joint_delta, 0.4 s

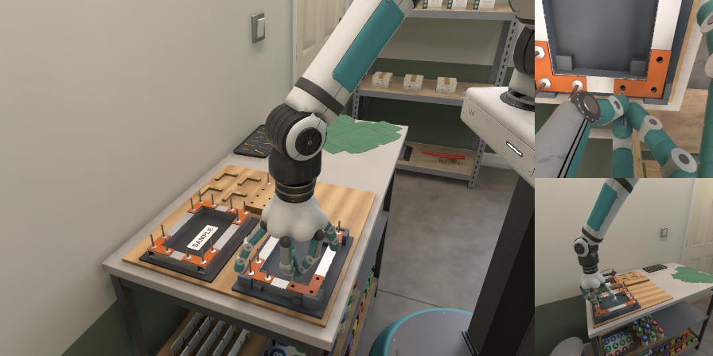R joints -28 43 97 0 40 -80, 559 261 87, 0 0 -100, -31 95 0, 0, tips 0 -7 146, 89 -29 145, 5 6 148, -6 6 147, -90 -29 145. Torso joints 775. Base. Camera 576 779 560, 4 -87 -50, -100 -3 -3

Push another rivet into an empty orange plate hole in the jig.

R499509501500490501500t500506496i500500500m495492494r504495496l500500500 B500500500
